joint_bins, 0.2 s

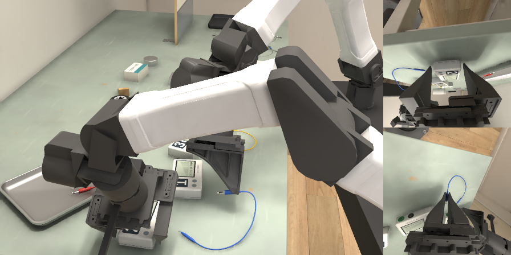R joints 36 32 97 30 72 45, 367 22 51, 8 45 -89, 9 89 45, 6. L joints 14 59 53 65 56 -84, 533 118 20, -10 -56 -83, 99 -16 -1, 75. Camera 430 650 542, 2 -86 -51, -100 -3 1

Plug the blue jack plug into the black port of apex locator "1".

121 117 144 120 129 119 0 128 125 118 141 129 129 254
